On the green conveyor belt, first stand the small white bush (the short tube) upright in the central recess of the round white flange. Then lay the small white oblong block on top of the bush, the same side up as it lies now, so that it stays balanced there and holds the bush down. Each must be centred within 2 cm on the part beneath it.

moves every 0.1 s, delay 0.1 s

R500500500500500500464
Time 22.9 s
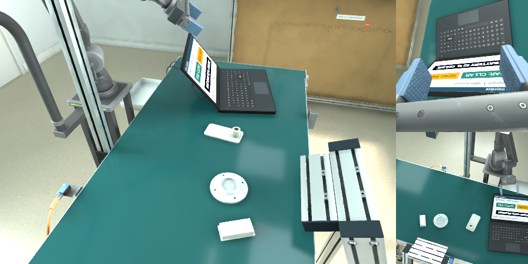C541 R498582492579559515502522402094

R501501498498500501500
R503501496495499501500
R508503492491499502500
R513505486488500504500
R521509478487502506500
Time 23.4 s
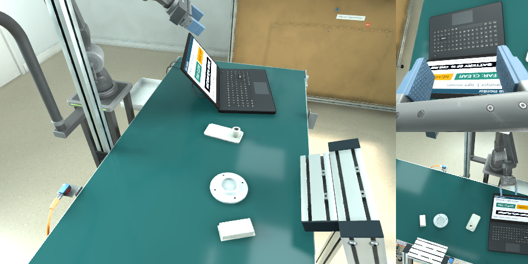C541 R501584489577563508502511401076

R530514470488505507500
R535521466492506504500
R535525466497504499500
R530526471500500494500
R525523476501495490500
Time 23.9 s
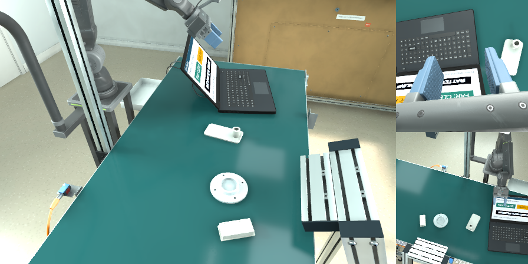C541 R517594473575566496496499400058

R520523479501492489500
R516524478502491490500
R514530473501492495500
R512536467500495501500
R511539462499498504500
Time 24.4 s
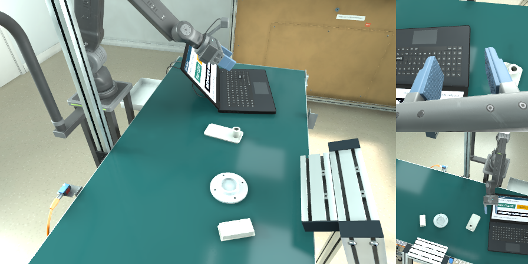C541 R526609460581558507509500400058

R509540460499500504500
R508541460500501503500
R507541460500502502500
R507539462500503501500
R506537465500503500500
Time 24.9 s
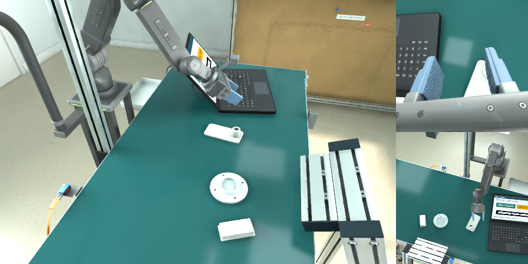C541 R530630439579562506507500400058

R504531472500503500500
R503523479
R502513487
hold
hold
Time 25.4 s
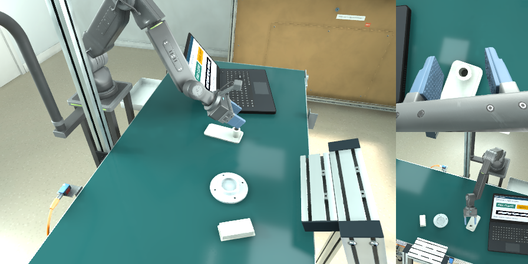C541 R531641429579562504505500400058

hold
hold
R501506503
R503513505
R504521505
R503523503
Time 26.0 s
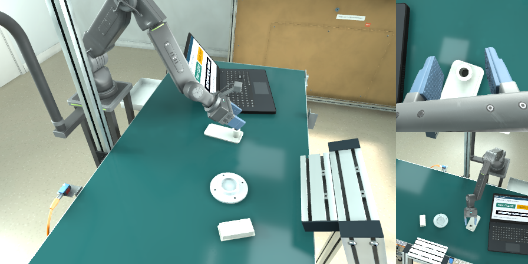C541 R532644431579562504505500400058

R501521501
R500515501
R500512501
R500509500
hold
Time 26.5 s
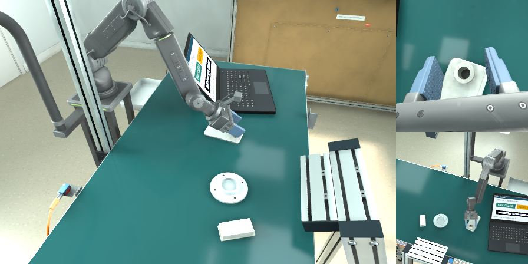C541 R532654431579562504505500400058

hold
hold
R500500500500500500460
R500500500500500500460
R500500500500500500460
hold
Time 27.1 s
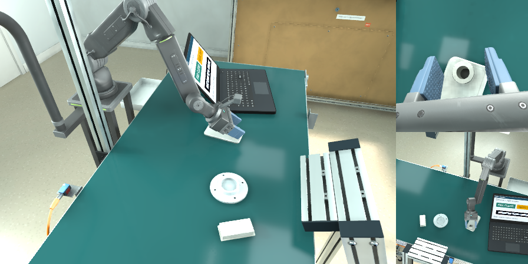C541 R532654431579562504505500400049

R500500500500500500460
R500500500500500500461
hold
hold
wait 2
R500494500
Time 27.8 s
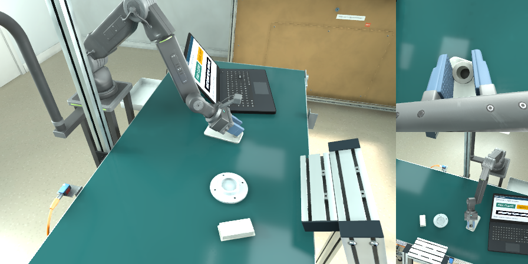C541 R532654431579562504505500400027

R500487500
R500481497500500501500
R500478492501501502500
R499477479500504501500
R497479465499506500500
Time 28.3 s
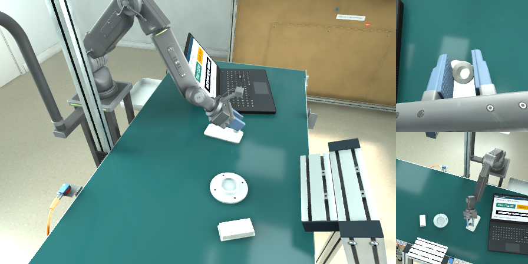C541 R532643425578563501501500400027

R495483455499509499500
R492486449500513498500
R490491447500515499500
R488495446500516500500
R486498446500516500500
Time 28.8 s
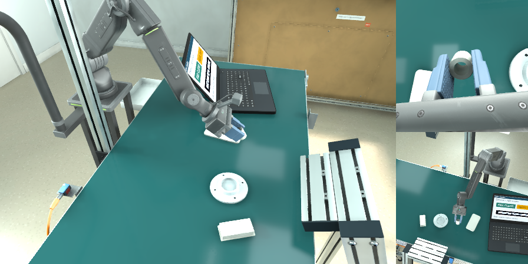C541 R527638401577562485480500402027

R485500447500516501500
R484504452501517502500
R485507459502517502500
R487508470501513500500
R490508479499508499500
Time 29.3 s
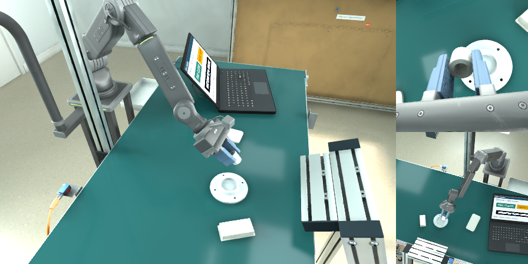C541 R519641378569563465453502412027

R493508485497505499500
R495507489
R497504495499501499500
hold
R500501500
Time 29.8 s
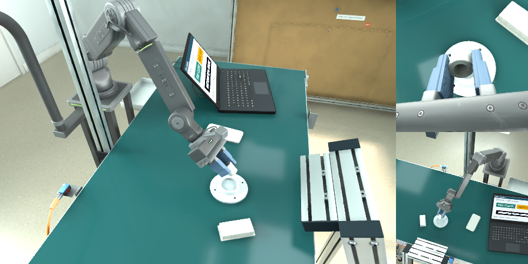C541 R517643374568561461450500413027

hold
hold
R503500497501502501500
R507500494502505502500
R509501492503508505500
R507501492504510508500
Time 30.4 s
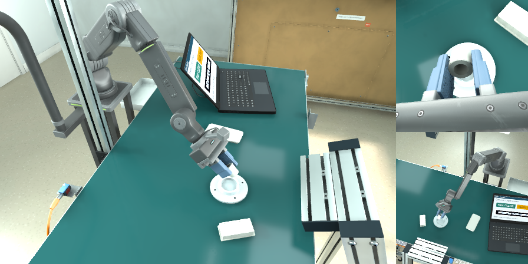C541 R519644372564565458445501417027

R505500493506511510500
R504499495507512510500
R502498496508512510500
R502498497508512510500
R504499497509512509500
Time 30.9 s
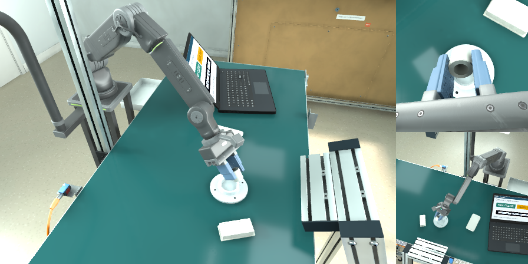C541 R521643369544578456430500429027

R505500495510513508500
R504501496511512508500
R502502499511510509500
R500503502511509509500
R498503504512509509500
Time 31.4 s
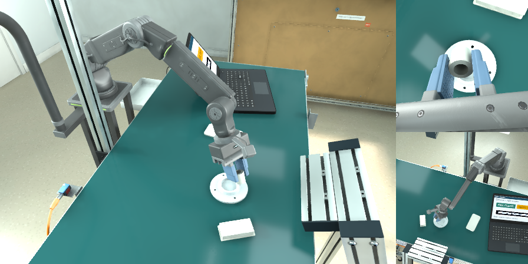C541 R522644368521592467416500446027

R495504506514509508500
R493504508514508508500
R491504509514506507500
R491504510512505507500
R492505509510504505500
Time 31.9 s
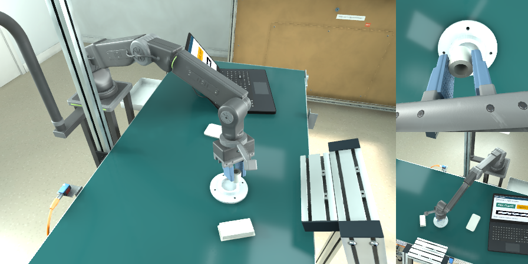C541 R519645372507599487410500456027

R494505508506502503500
R496503504503501501500
hold
R499500500
hold
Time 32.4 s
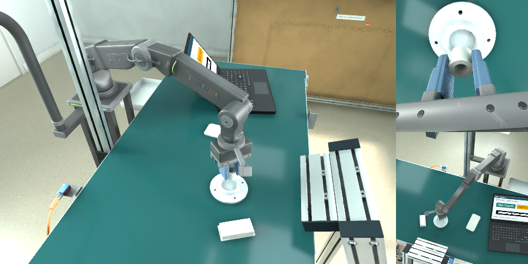C541 R517647375503600495409500459027

hold
R500508500
R500516501
R500520501
R500517500
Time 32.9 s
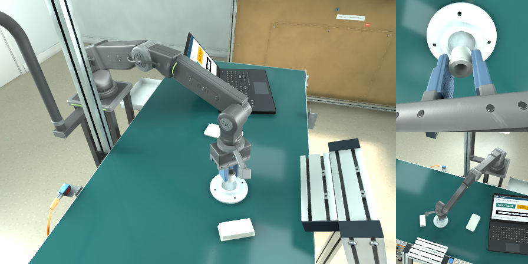C541 R517652375503600495409500459027

R500514500
R500510500500500500518
R500505500
R500502500
hold
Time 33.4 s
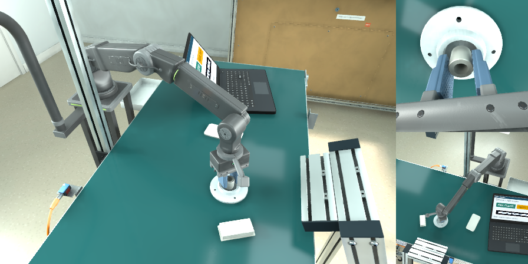C541 R517657375503600495409500459042

hold
hold
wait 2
R500493500500500500540
R500486499500500500540
R502480496497502499540
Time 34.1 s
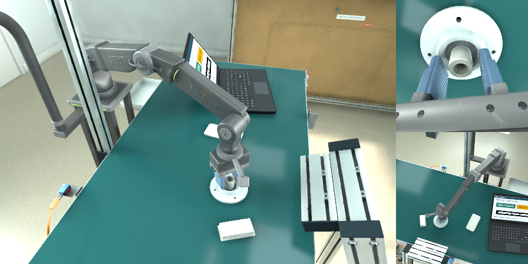C541 R517655375503600494409500459046

R503480491494503498540
R505483484490505496535
R506487478486507494500
R505490475484509494500
R504490474483509494500
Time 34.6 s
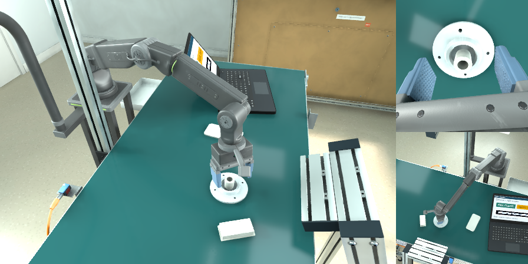C541 R519646367508597478405500467091

R502492473483508495500
R501494473483507496500
R500495473482507496500
R500497473482506496500
R500499475483504496500
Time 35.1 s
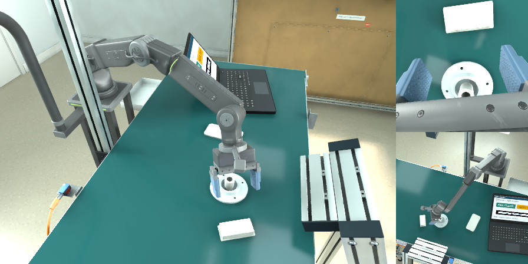C541 R519643352510583445402500482094

R500501478484502497500
R500502480485501497500
R500503482486501497500
R500503484488500498500
R501503486490500498500
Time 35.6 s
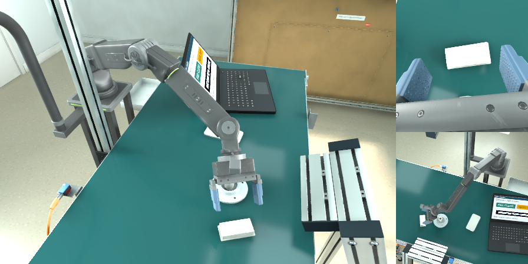C541 R519644342511567427401500485094

R501504488492500498500
R501505490494499499500
hold
R500501498
hold
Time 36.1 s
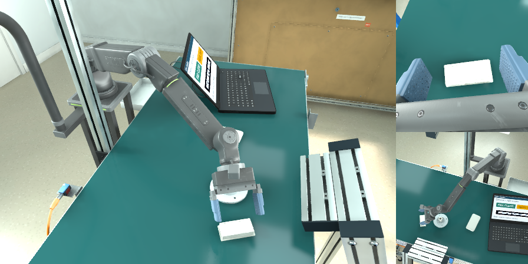C541 R519646338513559420401500484094

hold
R500505498
R500512496500501500500
R500520496
R500523498
R500520499
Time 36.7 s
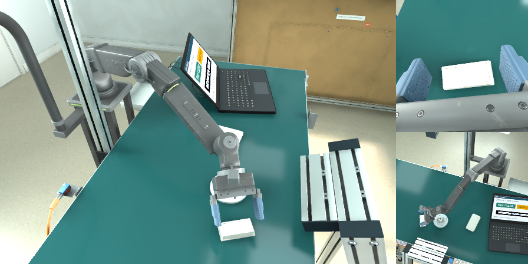C541 R519651336512559420401500485094

R500514499
R500510500
R500509500
R500505500
hold
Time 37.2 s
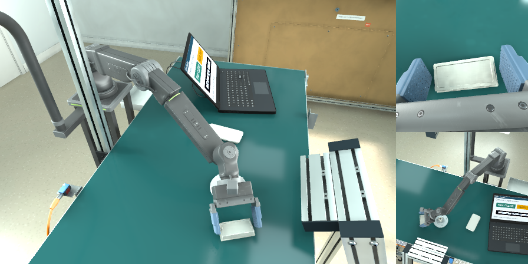C541 R519658336512559420401500485094

hold
R500500500500500500460
R500500500500500500460
R500500500500500500460
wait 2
R500500500500500500460
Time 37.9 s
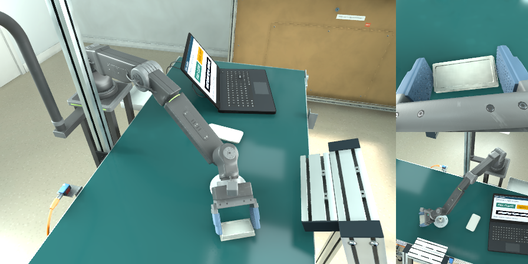C541 R519658336512559420401500485082

R500500500500500500490
R500500500500500500490
R500500500500500500490
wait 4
R500494500
R500487501
R501481504500499500500
R501479509500498500500
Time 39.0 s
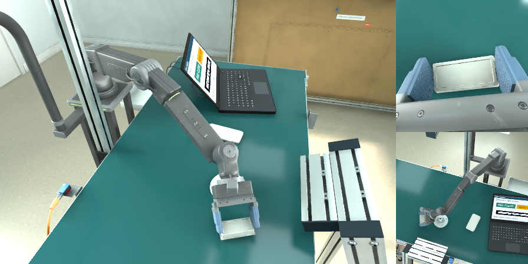C541 R519654336513559420401500484082

R501480518500496500500
R501483526500494500500
R500486531500492500500
R499488533500490500500
R498489534500490500500
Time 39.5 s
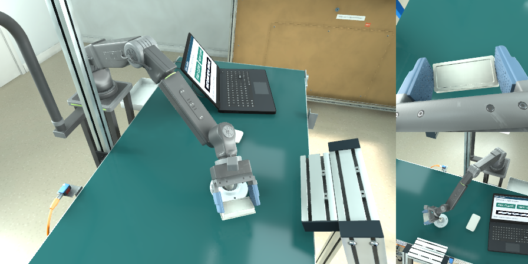C541 R520645348521559422403500474082

R496489534501490500500
R495490534501489500500
R495490533500489500500
R495492531500491500500
R495495528501492500500
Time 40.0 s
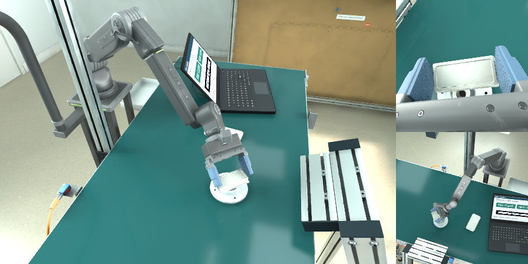C541 R518639368536558427410500456082

R496499523501494500500
R497502516500496500500
R498502508
R499501503
hold
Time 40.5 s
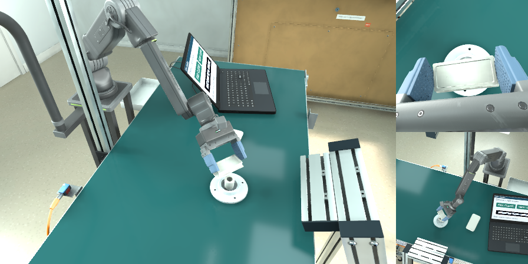C541 R517639375540559430413500450082

hold
hold
R504504494
R507508489
R506514488
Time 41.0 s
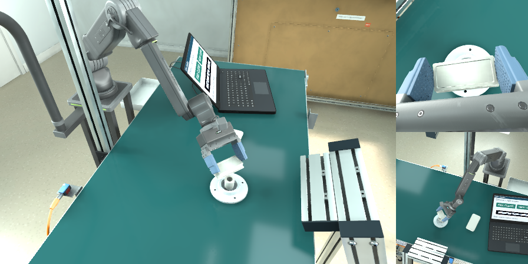C541 R518641373540559430413500450082

R504517492
R502516496
R501511499
R500509500
R500508500
